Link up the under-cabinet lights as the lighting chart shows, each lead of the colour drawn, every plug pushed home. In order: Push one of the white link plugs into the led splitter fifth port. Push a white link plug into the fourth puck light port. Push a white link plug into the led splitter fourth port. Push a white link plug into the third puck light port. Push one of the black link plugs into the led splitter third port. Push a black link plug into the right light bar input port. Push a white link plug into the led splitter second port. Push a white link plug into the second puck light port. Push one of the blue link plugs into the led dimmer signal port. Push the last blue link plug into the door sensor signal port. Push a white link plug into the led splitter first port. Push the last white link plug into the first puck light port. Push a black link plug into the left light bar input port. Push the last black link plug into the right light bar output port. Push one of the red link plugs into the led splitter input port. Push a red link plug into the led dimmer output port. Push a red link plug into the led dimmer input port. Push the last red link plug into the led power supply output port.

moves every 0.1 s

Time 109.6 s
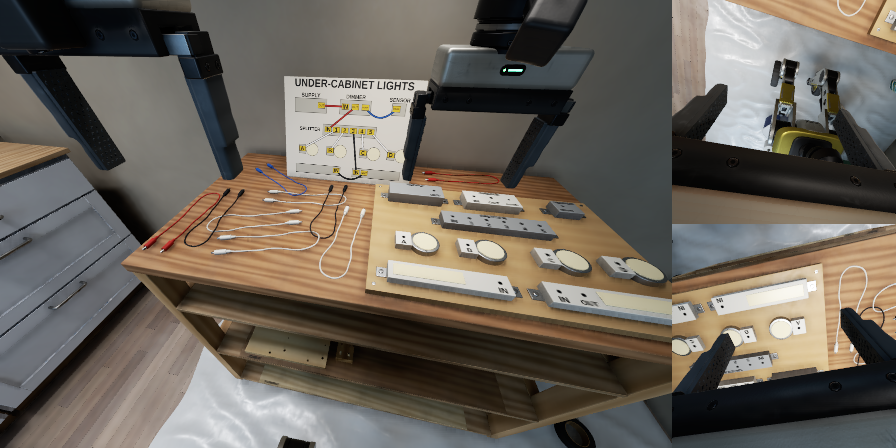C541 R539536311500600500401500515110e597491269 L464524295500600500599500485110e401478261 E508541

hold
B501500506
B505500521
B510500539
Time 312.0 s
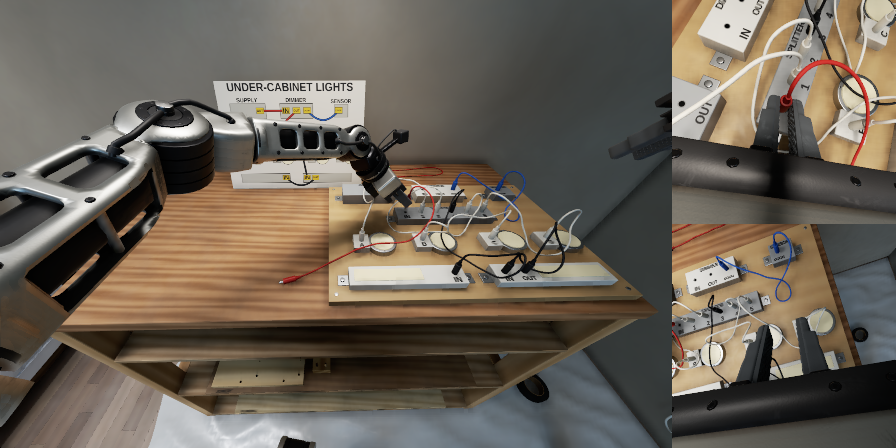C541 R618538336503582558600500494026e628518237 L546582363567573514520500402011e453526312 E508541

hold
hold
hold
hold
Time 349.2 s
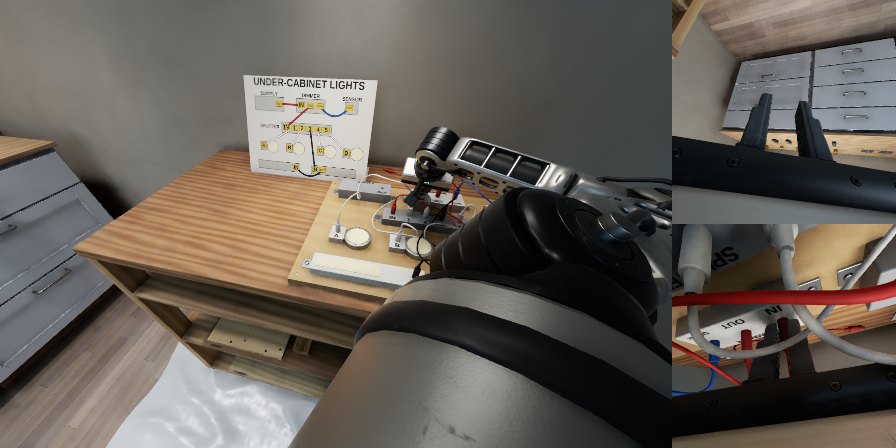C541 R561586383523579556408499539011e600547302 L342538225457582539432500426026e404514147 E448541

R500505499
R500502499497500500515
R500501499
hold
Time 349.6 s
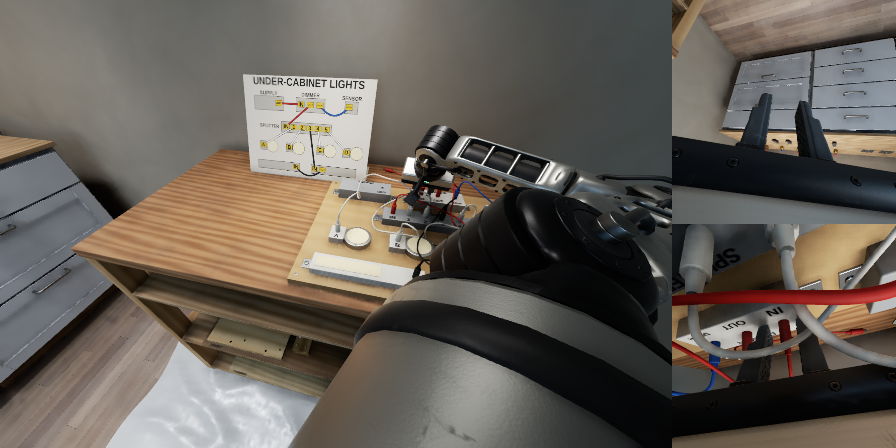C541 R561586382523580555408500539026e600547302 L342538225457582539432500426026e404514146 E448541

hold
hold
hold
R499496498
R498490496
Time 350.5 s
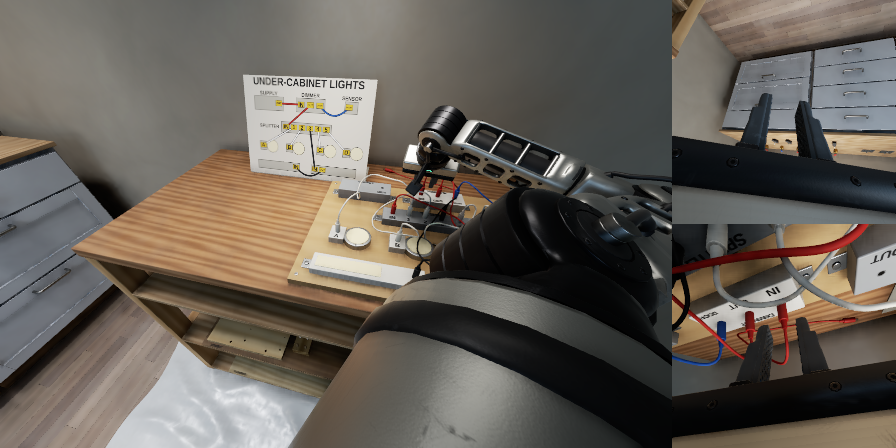C541 R559576379523580555408500539026e600547302 L342538225457582539432500426026e404514146 E448541

R488473512504502498500
R488479528504504498511
R491489540502509499500
R495498545499516501500
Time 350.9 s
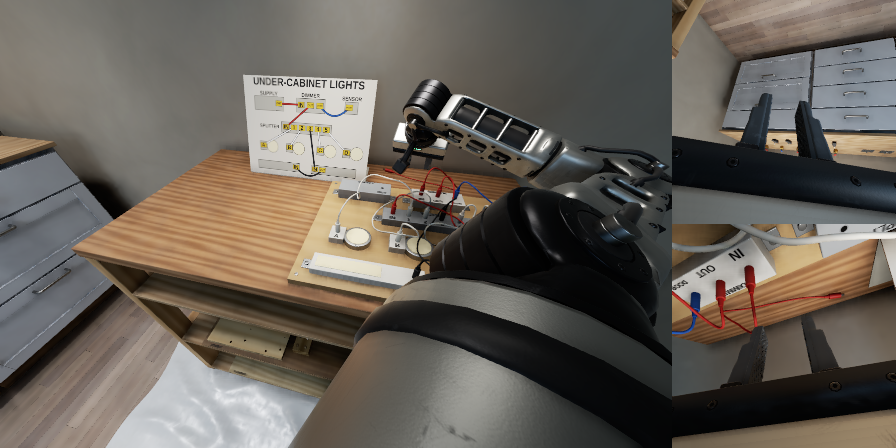C541 R554567389529577557411500545037e594542314 L342538225457582539432500426026e404514146 E448541

R498504540495523504500
R500507531491528507500
R501507522489531511500
R501508516489532514500
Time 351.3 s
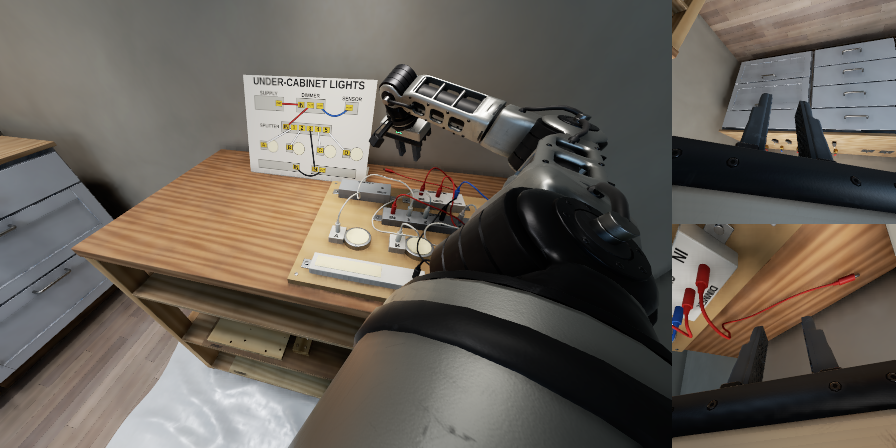C541 R554569403538586533435499576037e580534331 L342538225457582539432500426026e404514146 E448541

R500508512490531516500
R499507511492530518500
R497506510494530520500
R497506511495529521500
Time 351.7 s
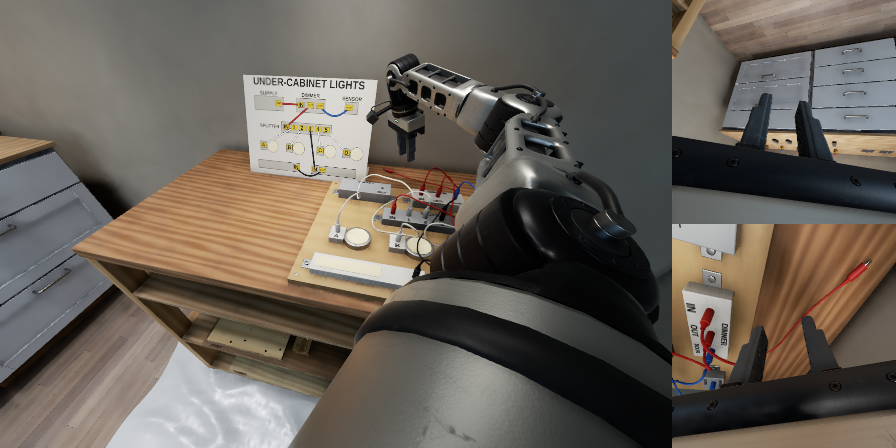C541 R553572408522597506476499597037e569529338 L342538225457582539432500426026e404514146 E448541

R496506511497528522500
R496506512500528524500
R496505513503527524500
R497505515505527524500
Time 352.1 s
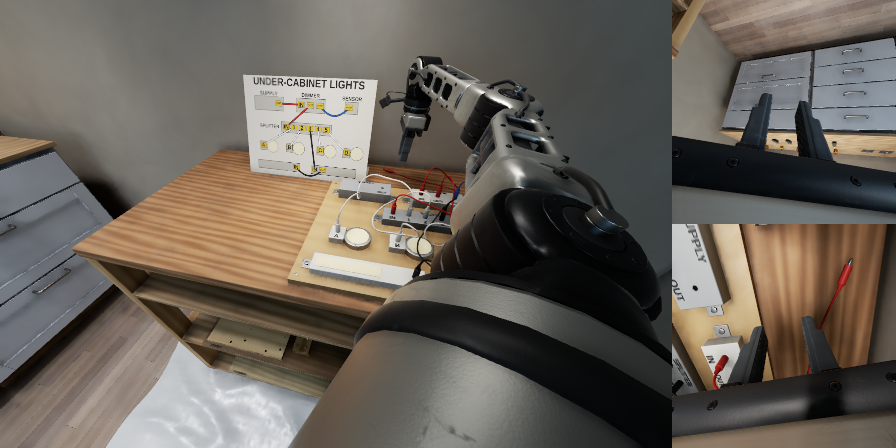C541 R551575413489599502517500598037e565528340 L342538225457582539432500426026e404514146 E448541

R497506517508526524500
R498506518510526523500
R500507519512527522500
R502510521514527520500
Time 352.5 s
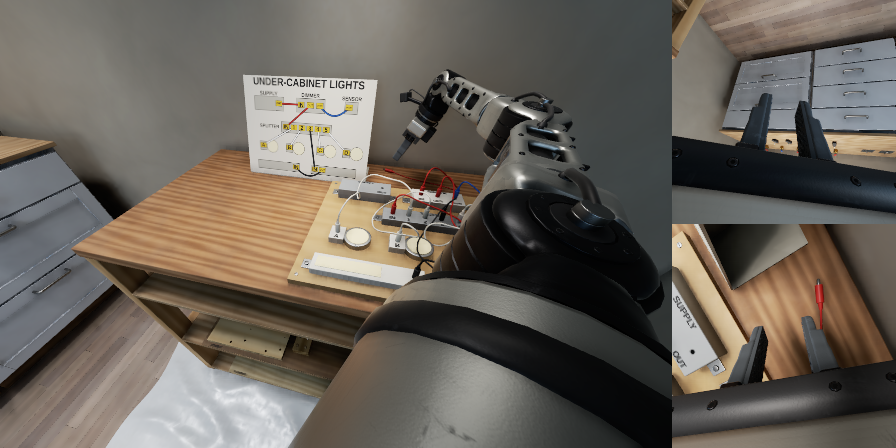C541 R550578421461589525555500584037e575532335 L342538225457582539432500427026e404514146 E448541

R504515521515527517500e529511477 Le500500500
R505519520515525515500
R504522517513520511500
R506523512509515506500
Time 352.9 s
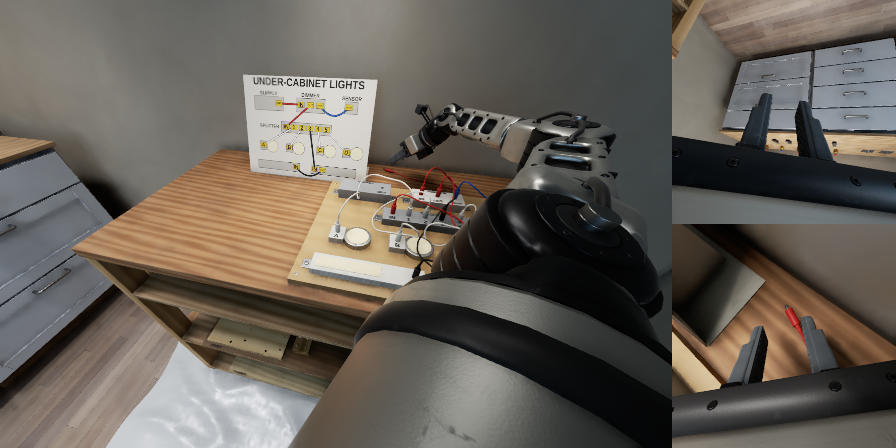C541 R552585429459571557581500559037e584535327 L342538225457582539432500427026e404514146 E448541

R503518506505509503500
R502513502502504501500
hold
hold
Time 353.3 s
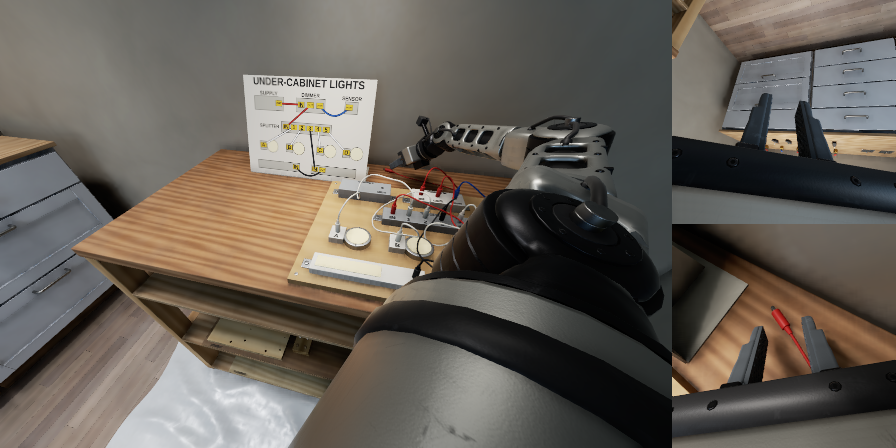C541 R554590431462567563586500551037e584535327 L342538225457582539432500426026e404514146 E448541

hold
hold
hold
R496503504
R493507509
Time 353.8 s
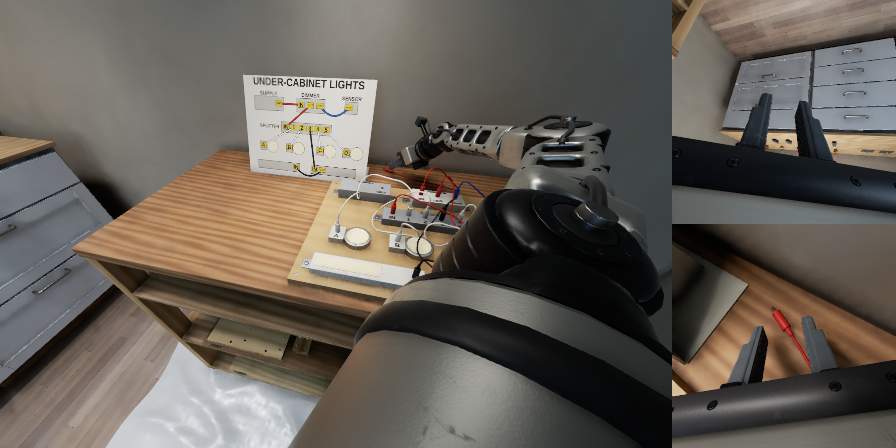C541 R552591432462568563585500552037e584535328 L342538225457582539432500426026e404514147 E448541

R490511512499500499500
R491513513
R494512508
R499509503
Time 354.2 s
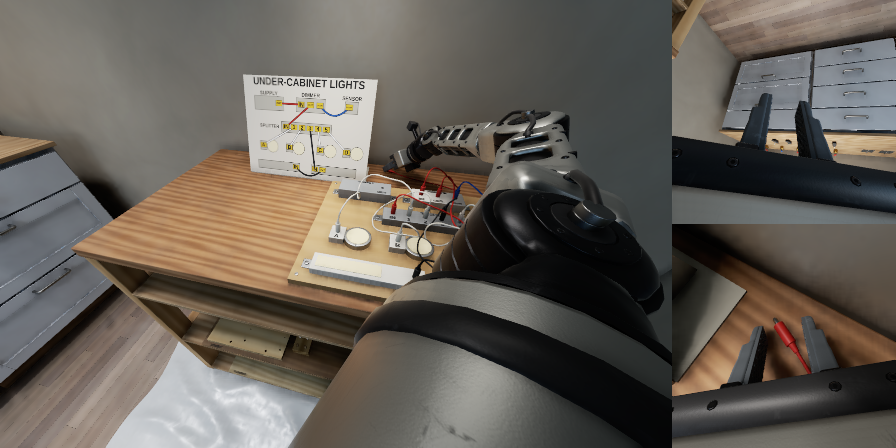C541 R549596436462568562586500552037e576534334 L342538225457582539432500426026e404513146 E448541

R501505500
R500502500
hold
hold
R500500500500500500463
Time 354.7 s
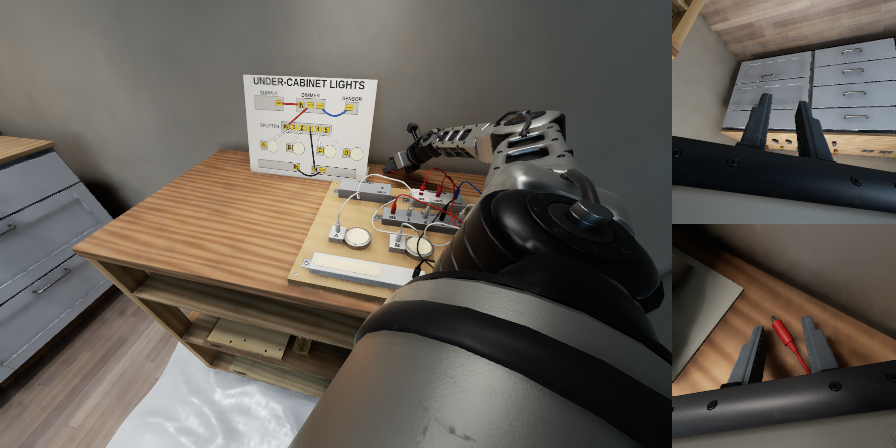C541 R549597436462568563586500552037e575534334 L342538225457582539432500426026e404514146 E448541

hold
hold
hold
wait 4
R500501500
